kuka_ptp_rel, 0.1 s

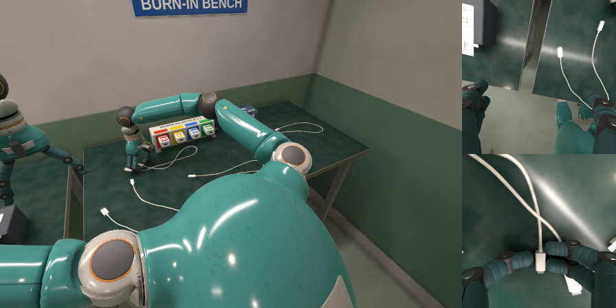R joints 137 26 -100 60 -67 79 113, 596 51 0, 3 -1 -100, -59 80 -3, 13, tips 0 -15 130, 12 15 131, -12 15 131. L joints 141 97 -67 113 -56 115 -33, 391 301 224, -1 0 -100, 0 -100 0, 126, tips 0 75 145, 12 -74 147, -12 -74 147. Torso joints 297. Base. Camera -158 182 600, 62 -49 -62, -61 -79 2

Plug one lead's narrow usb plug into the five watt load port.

R: GRIP(4.7)
R: SET_index({index_x 0.0, index_y -1.8, index_z -0.6})
